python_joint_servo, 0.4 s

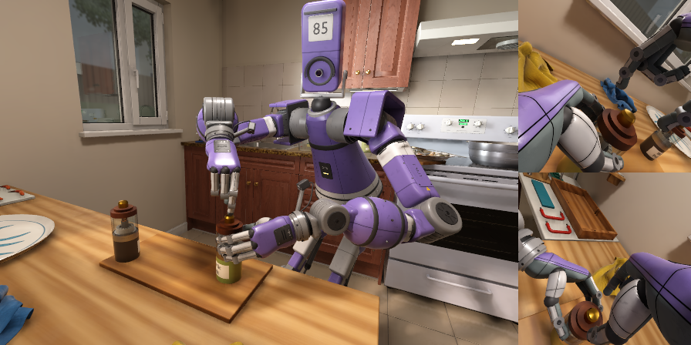R joints 108 5 -65 72 71 -70 -2, 584 134 188, 1 2 -100, 47 88 2, 34, tips 15 13 125, 15 81 126, 6 43 75, -10 40 66. L joints 44 43 -23 109 40 -26 83, 583 139 112, 37 -86 -34, -92 -40 -1, 51, tips 17 -13 124, 22 -77 125, 5 -79 126, -12 -77 122. Torso joints 372. Base. Camera 871 561 368, -64 -74 -21, -76 65 3
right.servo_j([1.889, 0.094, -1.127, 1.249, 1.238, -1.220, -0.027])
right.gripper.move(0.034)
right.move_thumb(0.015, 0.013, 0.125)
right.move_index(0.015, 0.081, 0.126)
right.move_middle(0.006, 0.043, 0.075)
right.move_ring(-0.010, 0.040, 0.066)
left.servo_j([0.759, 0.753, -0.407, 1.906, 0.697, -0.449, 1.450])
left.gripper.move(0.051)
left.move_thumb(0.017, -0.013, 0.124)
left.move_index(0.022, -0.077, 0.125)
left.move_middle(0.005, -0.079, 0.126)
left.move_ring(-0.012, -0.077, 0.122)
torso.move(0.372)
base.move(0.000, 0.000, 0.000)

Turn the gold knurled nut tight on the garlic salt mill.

right.servo_j([1.890, 0.092, -1.127, 1.244, 1.239, -1.219, -0.031])
right.gripper.move(0.096)
right.move_thumb(0.015, -0.012, 0.123)
right.move_index(0.023, 0.105, 0.125)
right.move_middle(0.006, 0.101, 0.126)
left.servo_j([0.760, 0.750, -0.415, 1.895, 0.699, -0.449, 1.447])
left.gripper.move(0.036)
left.move_thumb(0.017, -0.056, 0.110)
left.move_index(0.020, -0.053, 0.119)
left.move_middle(0.005, -0.066, 0.123)
left.move_ring(-0.012, -0.072, 0.121)
